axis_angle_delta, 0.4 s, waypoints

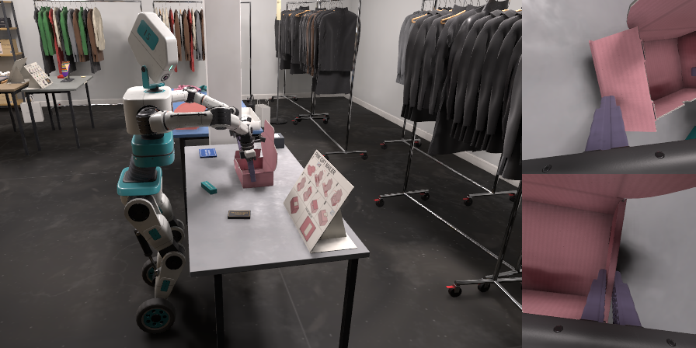R 523 -106 830, 14 -4 -99, 2 -100 5, 10. L 518 201 855, 13 -50 -85, -5 -86 50, 0. Base. Camera 193 -1927 1628, 19 90 -38, 98 -20 1

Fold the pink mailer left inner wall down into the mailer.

right position: -0.1 0.0 -0.6; rotation: -0.98 0.04 -0.19 1.8; gripper: 0.0
left position: 0.3 -0.7 0.8; rotation: -0.98 -0.02 -0.22 4.9; gripper: 3.5
base: 0.0 0.0 0.0
